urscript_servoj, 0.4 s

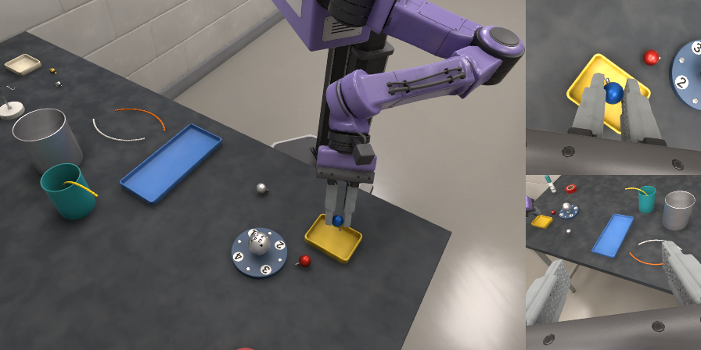R joints 142 66 77 135 111 42 -4, 372 -30 366, 37 82 -44, 91 -41 2, 94. L joints 104 139 77 132 23 90 34, 261 628 70, 26 51 -82, 90 -44 0, 20. Torso joints 658. Camera 507 974 636, -20 -64 -75, -95 30 -1
servoj([2.4765, 1.1545, 1.3484, 2.3643, 1.9349, 0.7368, -0.0676]) # right
rq_move(0) # right
servoj([1.8097, 2.4239, 1.3508, 2.3088, 0.4078, 1.5775, 0.5899]) # left
rq_move(200) # left
set_torso([0.658])

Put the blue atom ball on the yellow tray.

servoj([2.4763, 1.1539, 1.3480, 2.3644, 1.9343, 0.7360, -0.0666]) # right
servoj([1.8116, 2.4265, 1.3390, 2.3093, 0.4026, 1.5671, 0.5946]) # left
rq_move(209) # left
